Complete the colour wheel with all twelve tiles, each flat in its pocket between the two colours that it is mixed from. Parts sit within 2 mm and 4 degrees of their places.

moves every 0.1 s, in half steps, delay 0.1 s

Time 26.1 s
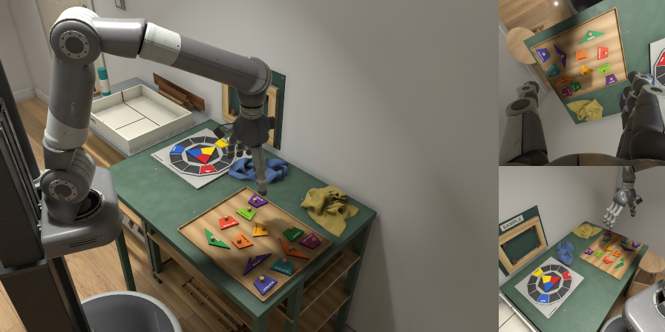C537 R501678491500600500465500594152t500408676i530590678m500590678r470590678e407581478

hold
Ri500503499r500503499
Ri500513494r500513494
Ri500520490r500520490
Ri500528482r500528482
Ri500522485r500522485
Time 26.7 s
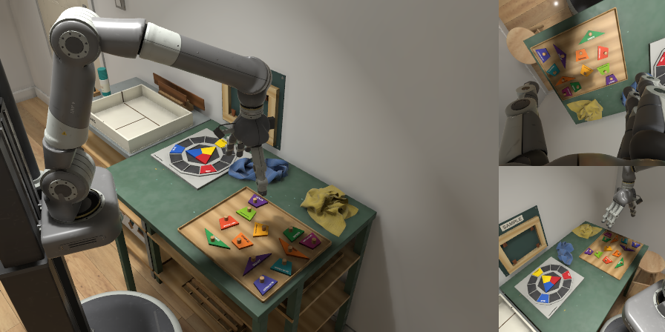C537 R501678491500600500465500594152t500408676i530605671m500590678r470605671e407581478

Ri500515489r500515489
Ri500507494r500507494
hold
Rt500501500i500501499m500499500r500501499
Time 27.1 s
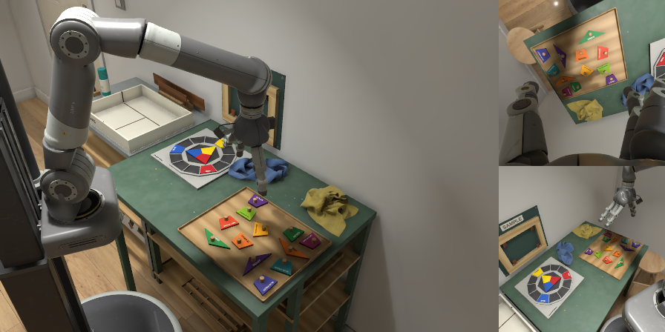C537 R501678491500600500465500594152t500407676i530623659m500590678r470623659e407581478

R503506499500502500500t500509500m500491500
R511516496500506500500t500512500m500488500
R519530493500512500500t500511500m500489500
R525540489500518500500t500509499m500490499
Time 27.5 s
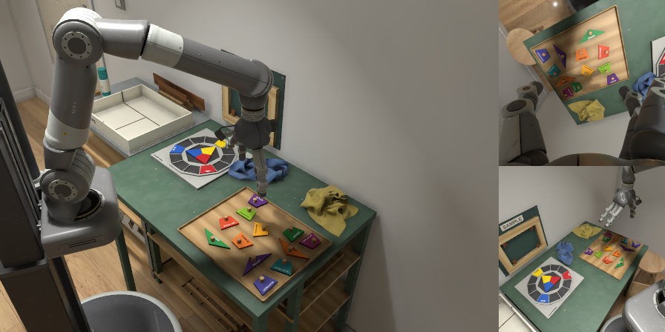C537 R503682490500600500469500595137t500418676i530622659m500578679r470622659e410582479

R526544490500522500500t500508499m500489499
R528544491501524498500t500507500m500489500
R528546491501526498500t500506500m500488500
R527546488500526500500t500507500m500488500
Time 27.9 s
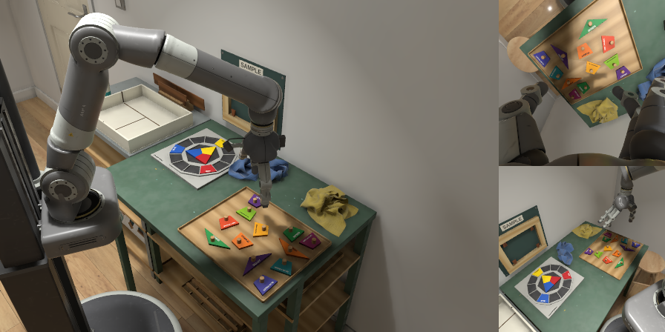C537 R509692488500600500487500599116t500426676i530623659m500565678r470623659e418585479

R527544488500526500500t500508500m500488500
R528544491501528498500t500508500m500488500
R526544490501530498500t500509500m500488500
R527544488501530498500t500509500m500488500
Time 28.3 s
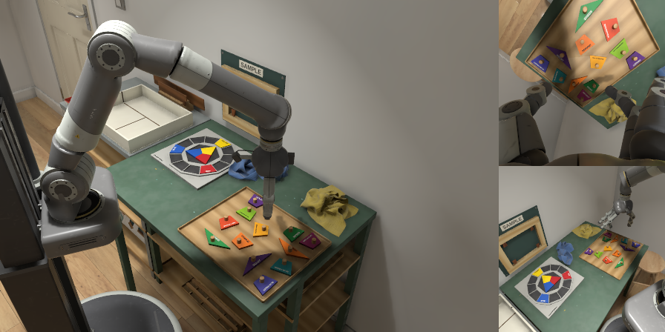C537 R515702486500600501509499600093t500435676i530623659m500551678r470623659e427590480

R527544488501530498500t500509500m500488500
R526546490501530498500t500510500m500488500
R526546490501528498500t500510500m500488500
R526546490501528498500t500510500m500488500
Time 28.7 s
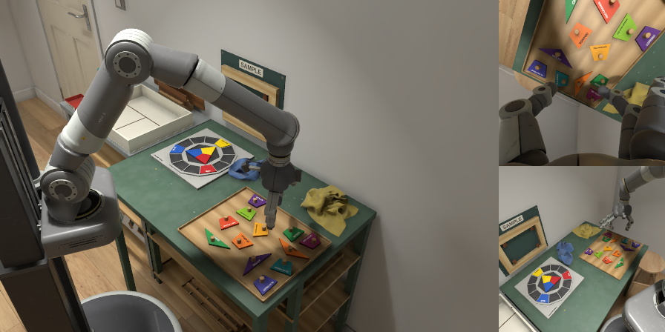C537 R521712483500600501532499595069t500445676i530623659m500537678r470623659e435595481

R527544488501528498500t500511500m500488500
R527544488500526500500t500511500m500489500
R526544490500526500500t500512500m500495500
R526546492501524498500t500512500m500496500
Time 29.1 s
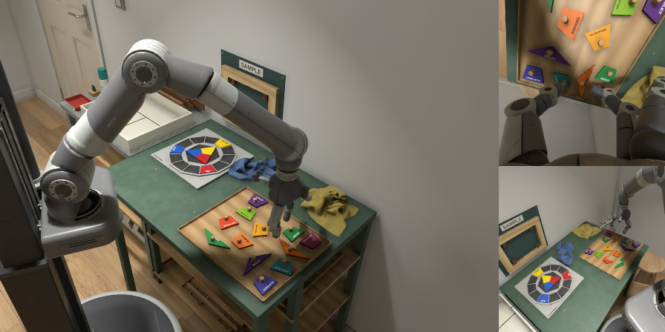C537 R527722481500600501551499586044t500457676i530623659m500524678r470623659e443601482

R526546490501522498500t500513499
R525546489501522498500t500513499
R519540493501516498500t500502499m500498499
R509528495501508498500t500508498i500500499m500486496r500500499
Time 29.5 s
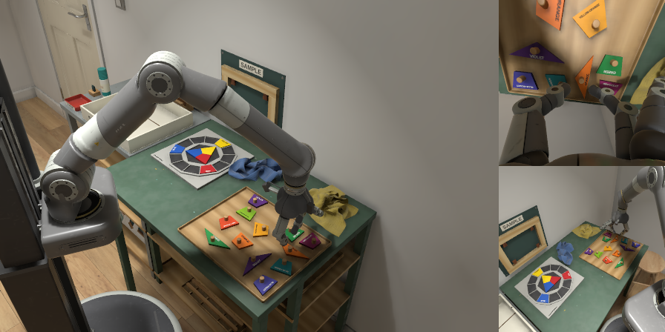C537 R532732479501600502564498577030t500469676i530623659m500523678r470623659e450608482

R503516497t500504500i500502498m500499500r500502498
R502510501m500503501
R499504502500500500500t500503501m500507502
Rt500504499i500503497m500495498r500503497
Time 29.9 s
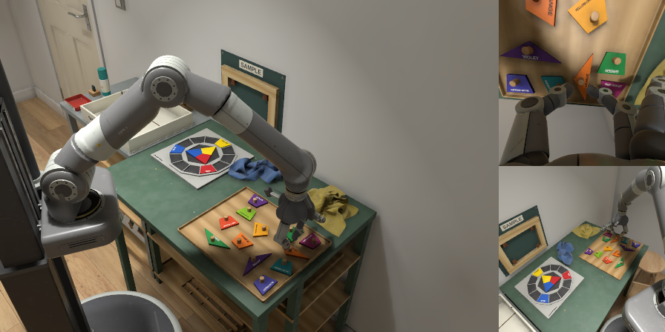C537 R533735479501600502565498576025t500473676i530621660m500521678r470621660e451609482

Rt500511496i500499500m500481493r500499500
Rt500501500i500505496m500502500r500505496
Ri500505496r500505496
R500506500i500505496r500505496
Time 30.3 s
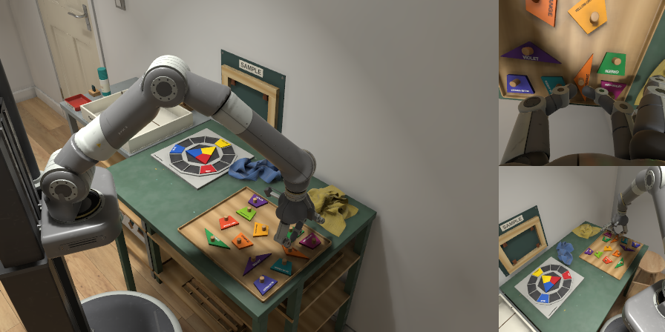C537 R533734479501600502565498576016t500477675i530621660m500517676r470621660e451609482

R500516500i500504496m500504502r500504496
R500524500t500501500i500501499m500498500r500501499
R500524500t500505499i500499501m500491498r500499501
R500520500t500501500i500502498m500499500r500502498
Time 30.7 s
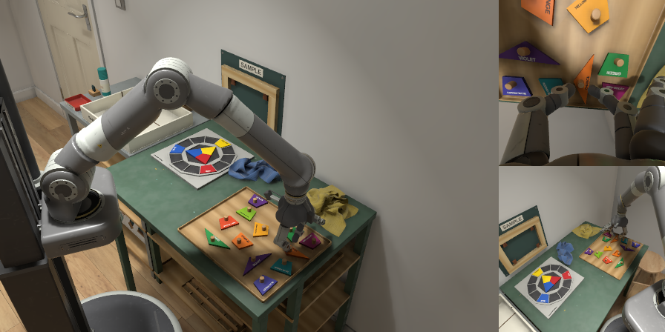C537 R533739479501600502565498576019t500477675i530622660m500519677r470622660e453611482

R500518500t500504499i500501499m500495498r500501499
R500514500t500502501i500503497m500501501r500503497
R500510500t500501500i500503498m500498500r500503498
R500506500t500503499i500500499m500494498r500500499
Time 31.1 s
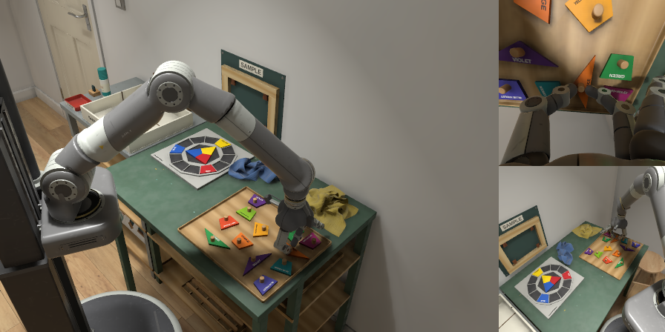C537 R533742479501600502565498576014t500479675i530622660m500517677r470622660e454612482

R500504500t500501501i500503497m500501501r500503497
Rt500503499i500500499m500496499r500500499
Rt500507498i500495504m500491497r500495504
Rt500510496i500492506m500485494r500492506
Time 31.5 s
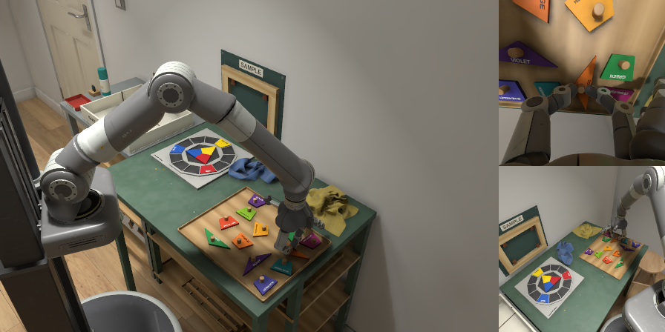C537 R533743479501600502565498576010t500481675i530622659m500514677r470621659e454613482

Ri500492506r500492506
Rt500510496i500492506m500486494r500492506
Rt500510497i500492505r500492505
Ri500492505r500492505
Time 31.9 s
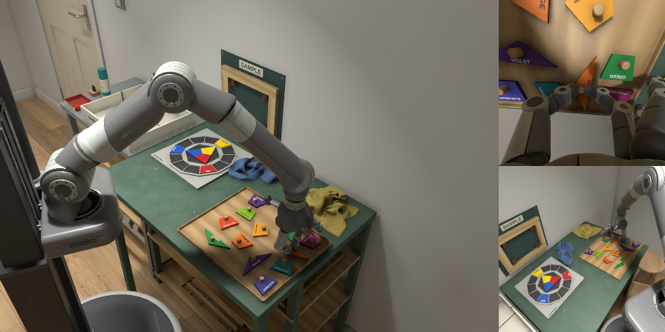C537 R533743479501600502565498576008t500482675i530612667m500514677r470612667e454613482

R500494500i500492505r500492505
R498486499i500493504r500493504
R497470501500496500500i500493504r500493504
R497450507500490500500i500493504r500493504
